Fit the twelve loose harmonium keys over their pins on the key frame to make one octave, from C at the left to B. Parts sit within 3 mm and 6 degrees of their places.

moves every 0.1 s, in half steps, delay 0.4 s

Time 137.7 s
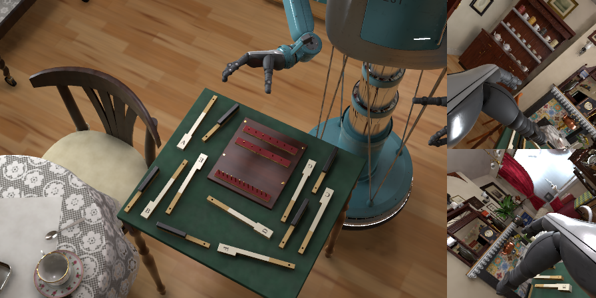C561 R504833483463490408407494537096t515488623i521606624m504606625e534813580 L614835453402500479479501598096t515512623i521394624m504394625e698814539

hold
R500490496 L499492498
R498476492 L498480492
R497452483 L497460483
R494426473 L496436472
R493406467 L494422466
R493402467 L493418465
R496416472e492508486 L495430471
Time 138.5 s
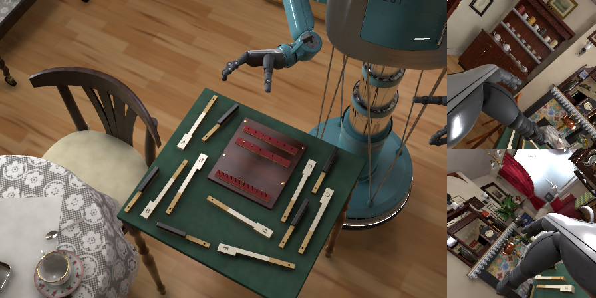C561 R504830482463490408407494537096t515488623i521606624m504606625e533812580 L614832452402500479479501598096t515512623i521394624m504394625e698814539

R497442479 L496450481
R498468489 L497474490
hold
R500498500 L500498500
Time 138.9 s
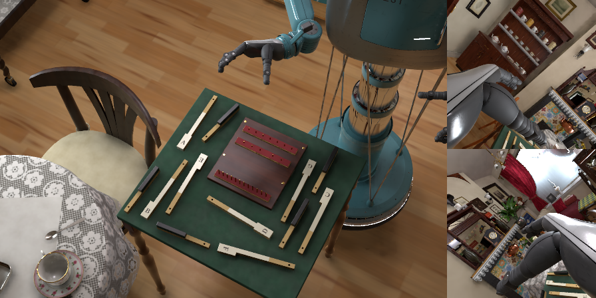C561 R502811476463491408408494538096t515488623i521606624m504606625e533813580 L613816445402500479479501598096t515512623i521394624m504394625e700815535

hold
hold
hold
R500506500e507506500 L500506500e500506500
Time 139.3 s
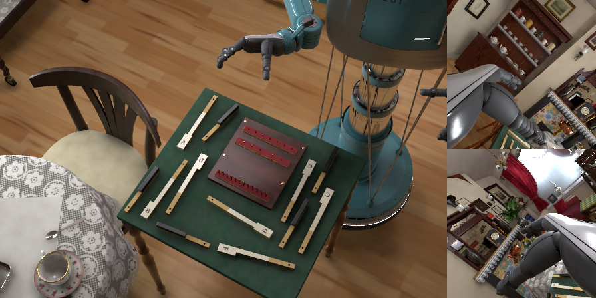C561 R502805474463490408407494538096t515488623i521606624m504606625e532814578 L612811443402500479479501598096t515512623i521394624m504394625e700816532

R500516500e515516503 L499516498e498516501
R500526500e518528503 L499526498e497526502
R500534500e517536502 L502534499e497536502
R500544500e515542503 L500544500e499540503
R500552500e515542503 L500552500e498542501
R500554500e514542501 L500554500e498542501
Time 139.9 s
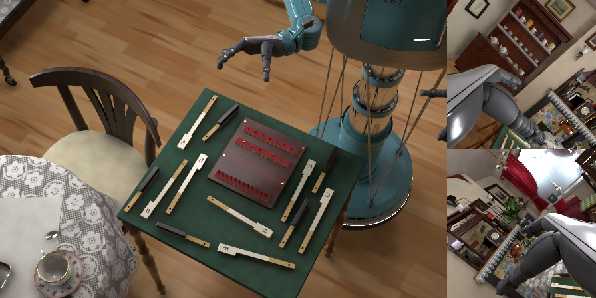C561 R502807474463490408407494537096t515488623i521606624m504606625e534815578 L612813443402500479479501598096t515512623i521394624m504394625e699818532

R500550500e512542500 L500552500e498542501
R500546500e510540501 L500546500e498542501
R500542500e509540499 L500540500e498540501
R500542500e507538500 L500540500e500540500
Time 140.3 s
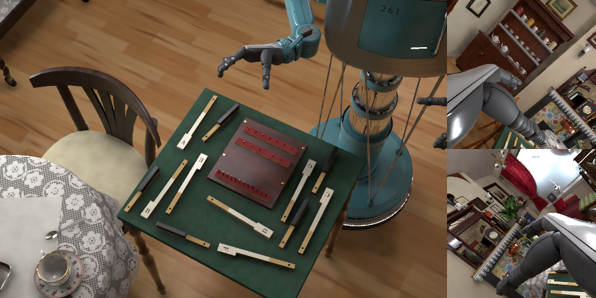C561 R502816474463490408407494537096t515488623i521606624m504606625e537824578 L612822443402500479479501598096t515512623i521394624m504394625e699826532

R500544500e507538500 L500544500e500540500
R500542500e507538500 L500544500e500540500
R500542500e507538500 L500544500e500540500
R499540498e507538500 L500540500e500540500
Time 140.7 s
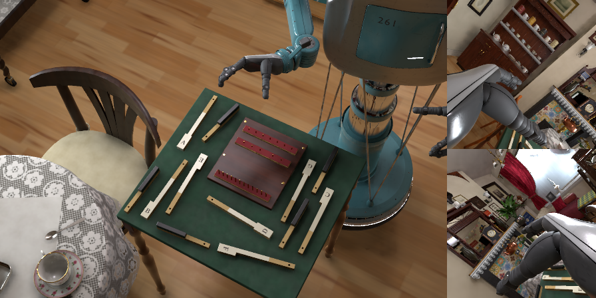C561 R502826474463490408407494537096t515488623i521606624m504606625e539832578 L612832443402500479479501598096t515512623i521394624m504394625e699834533

R499542498e507538500 L500542500e500540500
R500546500e507538500 L499544498e500540500
R500546500e507536500 L500546500e500538500
R500542500e507534500 L500540500e500536500
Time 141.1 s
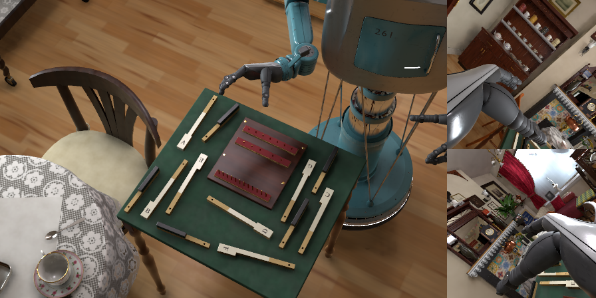C561 R502835474463490408407494537096t515488623i521606624m504606625e541840578 L612841443402500479479501598096t515512623i521394624m504394625e699843533

R500540500e507534500 L500540500502500499500e502536499
R500540500e507534500 L500540500e502536499
R500542500e507534500 L500542500e502536499
R500540500e507534500 L500542500e500536500
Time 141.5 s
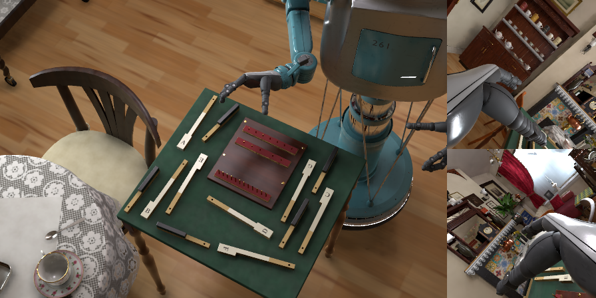C561 R502844473463490408407494537096t515488623i521606624m504606625e542848578 L612850443402500479479501598096t515512623i521394624m504394625e698851533

R500540500e507534500 L500542500e500536500
R500542500e509534499 L500542500e501536497
R500540500e511532498 L500538500e502536499
R500532500e512530500 L500532500498500501500e500534500
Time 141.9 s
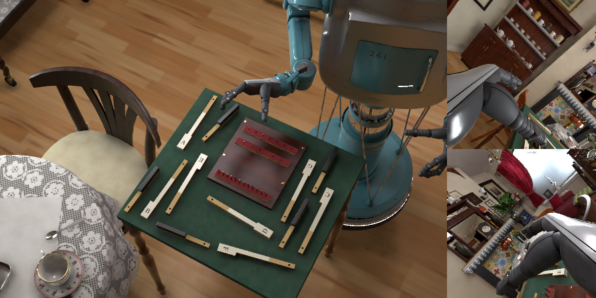C561 R502853473463490408407494537096t515488623i521606624m504606625e544855578 L612859443402501479479500598096t515512623i521394624m504394625e699858532

R501520502e512522500 L500522500e498528501
R501510502e512512500 Le500514500
Re507504500
hold
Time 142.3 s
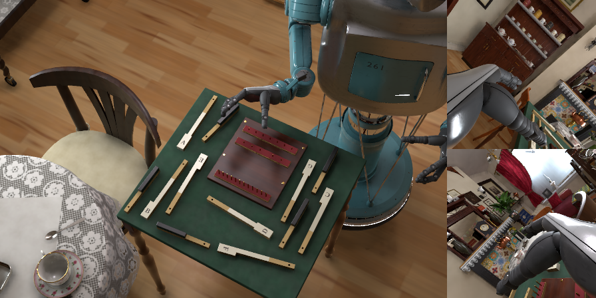C561 R502861473463490408407494537096t515488623i521606624m504606625e546862578 L612867443402501479479500598096t515512623i521394624m504394625e699866532

hold
L500502500
B500496496
B501485487
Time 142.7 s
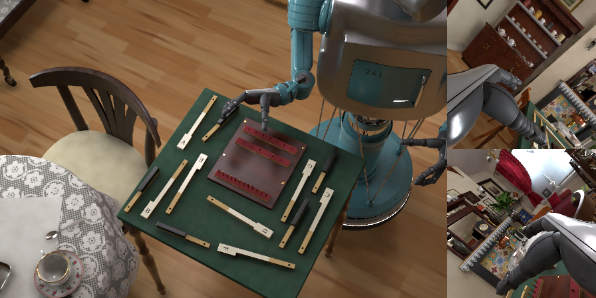C561 R502864474463490408407494537096t515488623i521606624m504606625e548865578 L612870443402500479479501598096t515512623i521394624m504394625e699870532

B501471475
B501458464
B501448456
B501442450
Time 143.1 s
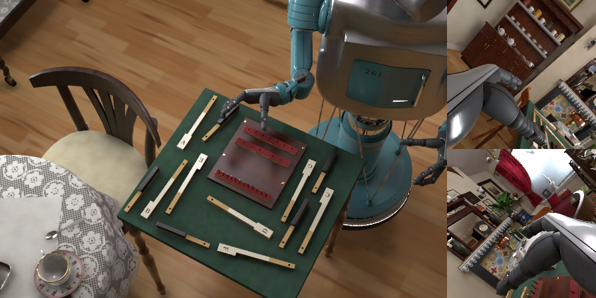C561 R501864475462490408408494538096t515488623i521606624m504606625e548865578 L611870443402500480480501598096t515512623i521394624m504394625e698870532

B501440448
B501443450
B501448455
B501457462
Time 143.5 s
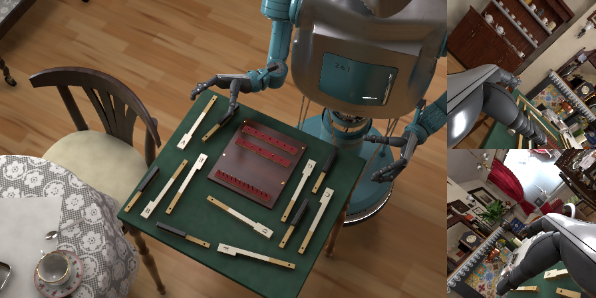C561 R476864492452490413413494549096t515488623i521606624m504606625e536865587 L581870447400500491491501600096t515512623i521394624m504394625e682870526

B501469473
B501483485
hold
hold
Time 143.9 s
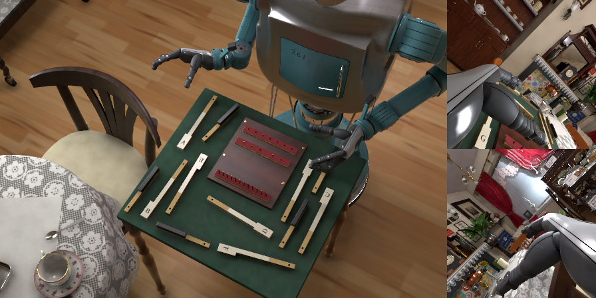C561 R447864517440490421421494561096t515488623i521606624m504606625e521865603 L545870458400500506506501600096t515512623i521394624m504394625e655870521

hold
hold
hold
hold
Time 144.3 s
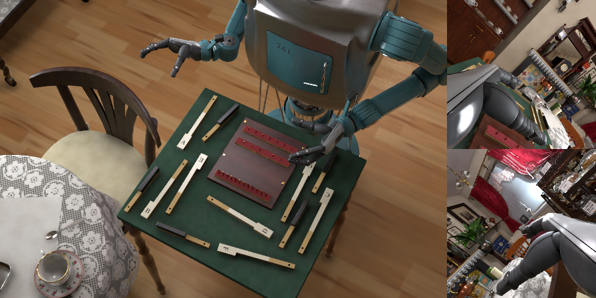C561 R440864524437490423423494564096t515488623i521606624m504606625e516865609 L536870461401500510510501599096t515512623i521394624m504394625e646870520

hold
R500494484503492505500t500505501i500495501m500495500e471504505 L495500496490500494500t500496501i500505501m500505500
R500488463506484510500t500510501i500490501m500489500e440510509 L488500491479498487500t500490501i500510501m500511500
R503480434512470521500t500511501i500488501m500488500e433516500 L477498483459498477500t500490501i500512501m500512500
R508472410515458530500t500513500i500488500m500488500e427522489 L468498477443500466500t500487500i500512500m500512500
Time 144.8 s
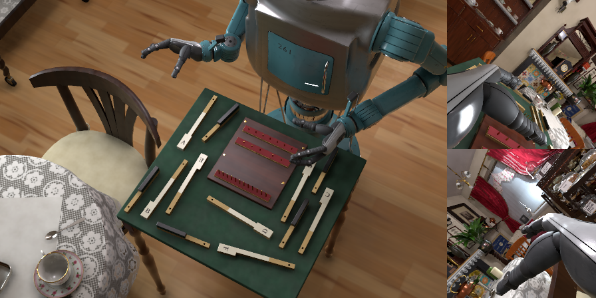C561 R441864524437490423423494564096t515488623i521606624m504606625e516865609 L536870461400500510510501600096t515512623i521394624m504394625e646870520

R516466396519452537500t500512500i500489500m500488500e414522483 L467498471431504457500t500488500i500511500m500512500
R525468391524450542500t500512500i500489500m500488500e400518479 L469498467426508452500t500488500i500511500m500512500
R536470387530448552500t500513500i500489500m500488500 L475498464424514449500t500487500i500511500m500512500
R544476384532446560500t500512500i500489500m500488500 L481500463428520447500t500488500i500511500m500512500
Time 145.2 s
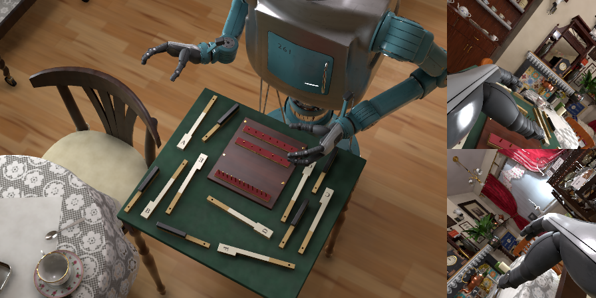C561 R441862516447489416417485554084t515497624i521596626m504597625e507867610 L534870459401510508510516598085t515503624i521404626m504403625e643872518

R545486391535446565500t500510500i500488500m500488500 L488500459431524445500t500490500i500512500m500512500
R544496401536450567500t500509500i500487500m500488500 L496500456434528446500t500491500i500513500m500512500
R538508414535456570500t500509500i500494500m500495500 L509500451439532443500t500491500i500506500m500505500
R532518424536462571500t500503500i500495500m500495500 L520504442445534441500t500492500i500505500m500505500
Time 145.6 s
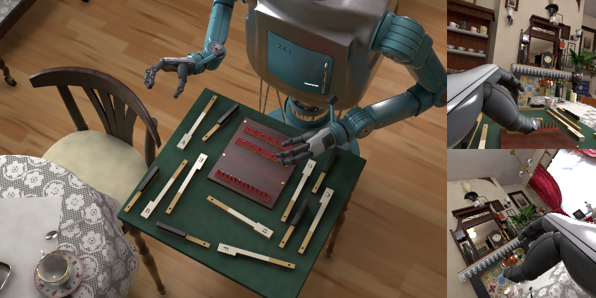C561 R447855493482494402414453519056t515512624i521582626m504582625e488872605 L527871452410544499527557577056t515489624i521418626m504418625e641877502

R521530432537466573500t500504500m500497500 L538506430449536439500t500493498i500507498m500504499e520362375
R509540439538466575500t500502499i500497499m500499499 L554506418455536438500t500499500i500502500m500502500e517376417
R492548447539468577500t501510498i500492498m500497499 L567504415464534442500t500497499i500503499m500501499e515390445
R480554454540470578500t500501500i500499500m500499500 L571504415472530451500t501487497i500507498m500504499
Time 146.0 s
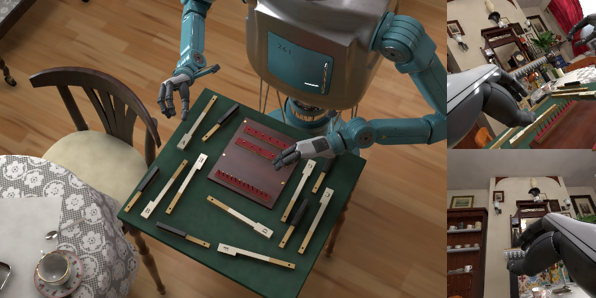C561 R457855472514519403446419476030t515524625i521568626m504569625e464871595 L527873443433572486565567536030t515477625i521432626m504432625e647864467

R471558461541470576500t500506499i500496499m500497500e417416432 L571504420480522461500t500501500i500499500m500501500
R465562467541470571500t499497501i500504501m500500501 L567504429485516470500t500503501m500499501
R475564468541462567500 L552504447490512478500m500498501
R486566469541456564500m500501500 L536502466495508487500
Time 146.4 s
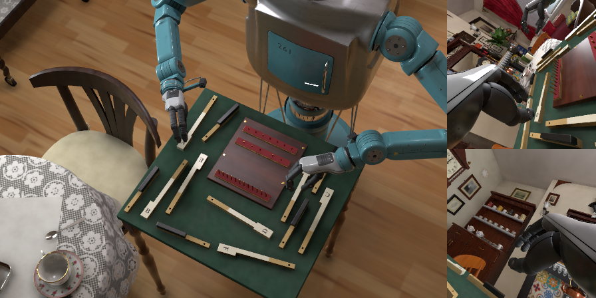C561 R460864459516553417501416446022t515528624i521564625m504566625e443861583 L538875426463588471592538498022t515472624i521436625m504434625e650838447

R507558468539450556500 L517500481
R525550472534448547500 L508500493
R529536479527456535500
R524522486517470522500
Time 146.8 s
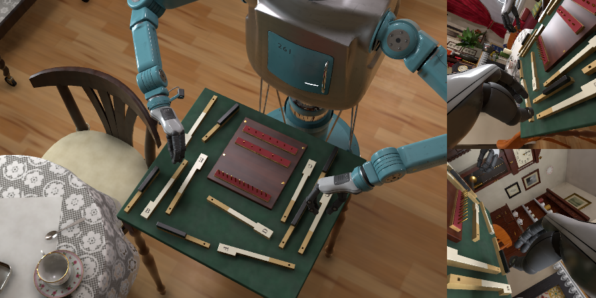C561 R453878452498579438552448432020t515530624i521564625m504565626e431849568 L553876411479591464597515482020t515471624i521436625m504435625e652828446

R512510493509484511500 L498500501
hold
R500500500
hold
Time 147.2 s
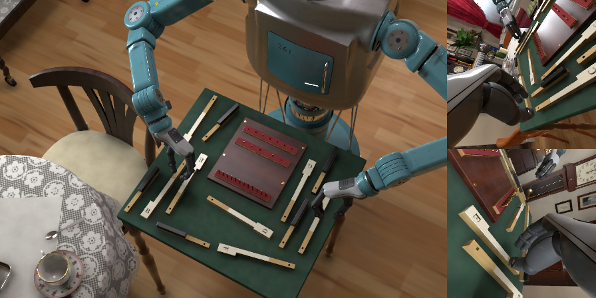C561 R456889447487589456585487449022t515528624i521565625m504565625e431849549 L555876408481591464597512481021t515471624i521435625m504435625e653827446

hold
hold
R500510493521500492500
R500522484543500487500
R499532475556500481500
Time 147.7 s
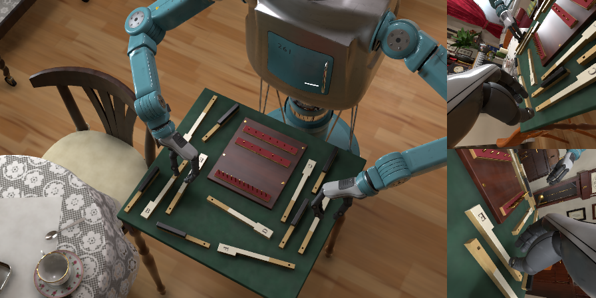C561 R457890446486590459589493455022t515528624i521565625m504565625e431849545 L555876408481591464597512481021t515471624i521435625m504435625e653827446

R499540478558500480500
R500532488540500489500
R500522496517500497500
R498512501
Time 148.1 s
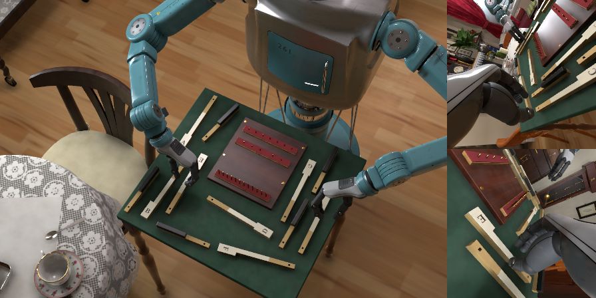C561 R457894445492597477589496454022t515528624i521565625m504565625e433848537 L555876408481591464597512481021t515471624i521435625m504435625e653827446

R500506500500500500500
hold
hold
hold
